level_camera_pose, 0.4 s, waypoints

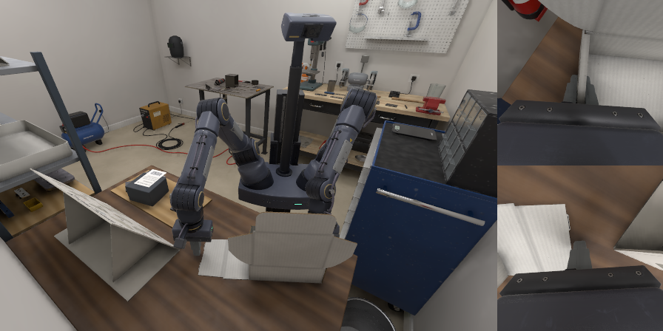R -159 618 458, 0 100 0, -100 0 3, 0. L 221 617 426, -1 87 -49, -100 0 4, 9. Base. Camera 640, 1 53 85, 100 -1 0
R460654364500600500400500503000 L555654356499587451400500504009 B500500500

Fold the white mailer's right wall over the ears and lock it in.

R461657364500600500400500504000 L556655356499587450400501503007
